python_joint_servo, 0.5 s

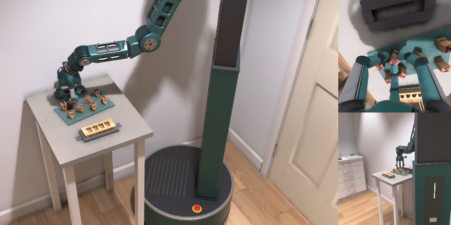R joints -24 18 71 -21 -53 -145, 513 160 842, 0 0 -100, -100 5 0, 21, tips 0 -23 153, 14 8 152, -15 9 153. Torso joints 797. Base. Camera -36 1552 2005, 7 -76 -64, -99 -13 4
arm.servo_j([-0.424, 0.306, 1.231, -0.375, -0.925, -2.537])
arm.gripper.move(0.021)
arm.move_thumb(0.000, -0.023, 0.153)
arm.move_index(0.014, 0.008, 0.152)
arm.move_middle(-0.015, 0.009, 0.153)
torso.move(0.797)
base.move(0.000, 0.000, 0.000)

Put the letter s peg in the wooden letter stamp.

arm.servo_j([-0.526, 0.237, 1.509, -0.289, -1.103, -2.700])
arm.gripper.move(0.006)
arm.move_index(0.004, 0.002, 0.147)
arm.move_middle(-0.005, 0.003, 0.147)
